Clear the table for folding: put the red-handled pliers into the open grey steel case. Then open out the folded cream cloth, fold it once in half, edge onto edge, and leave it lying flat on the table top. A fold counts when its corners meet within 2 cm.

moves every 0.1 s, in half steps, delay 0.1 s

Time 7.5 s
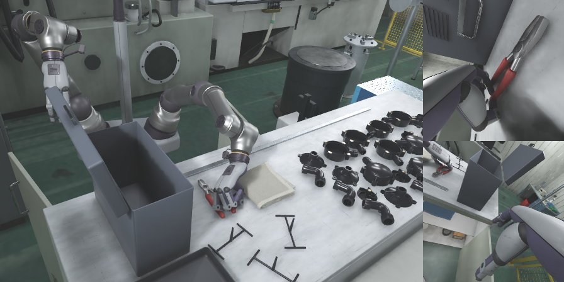C535 R392645490500600500527500404106t516488636i528615637m505616638r482616634 L529689429531581451572513568000t518463614i524440614m505469581r489472571

L493446509496500499500t500501498i500503498m500499499
L489436514i500504498m500499502r500499501
L485430519m500499504r500499502
L485426526500498500500t501498498m500500502
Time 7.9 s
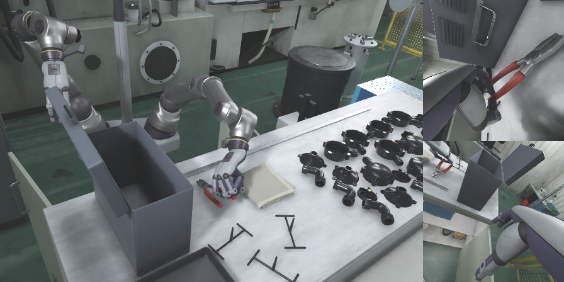C535 R392645490500600500527500404106t516488636i528615637m505616638r482616634 L527676432532580449572514568000t517465613i524440614m505468582r489472572

L480422532t501497498i500505497m500500499r500500499
L477422533500500500500
L478418531t501496498i500507495m500500497
L479416529497500500500
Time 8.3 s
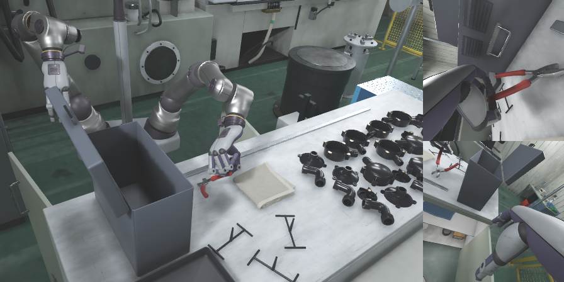C535 R392645490500600500527500404106t516488636i528615637m505616638r482616634 L523658439532580449572514568000t517464613i524440615m505468580r489472571

L485424526496498499500
L488440519
L491462511500500503500i499507494
L496484505
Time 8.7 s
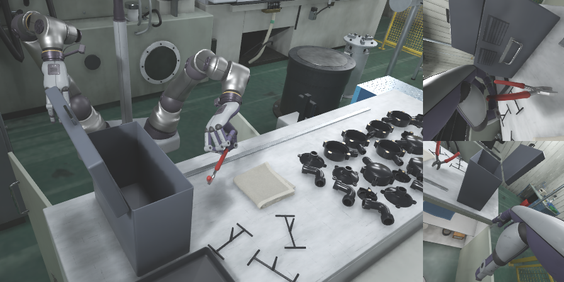C535 R392645490500600500527500404106t516488636i528615637m505616638r482616634 L520645444533579448571516569000t517463613i524440615m506468579r489472571

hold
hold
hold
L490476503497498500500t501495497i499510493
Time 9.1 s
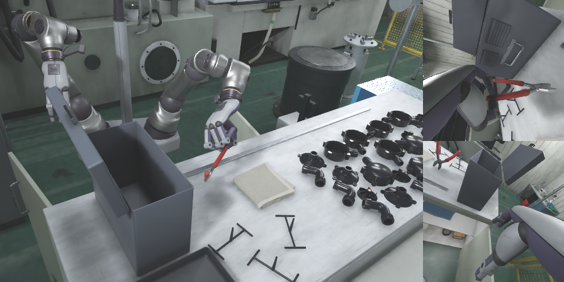C535 R392645490500600500527500404106t516488636i528615637m505616638r482616634 L520645444532579448571516568000t517463613i524440614m506468579r489472571

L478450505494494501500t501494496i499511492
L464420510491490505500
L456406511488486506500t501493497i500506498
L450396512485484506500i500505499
